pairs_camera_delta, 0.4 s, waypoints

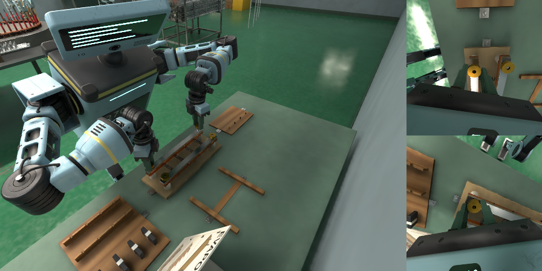R -197 106 798, 2 76 65, 3 -65 76, 29. L -22 -48 956, 2 76 65, 60 51 -62, 29. Base. Camera 674, -2 -76 -65

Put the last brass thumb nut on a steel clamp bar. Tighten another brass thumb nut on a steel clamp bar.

R: position x=+0 y=+0 z=+0 grip=-5 | L: position x=-1 y=+8 z=+6 grip=-5 | base forward=+0 left=+0 turn_left=+0.0
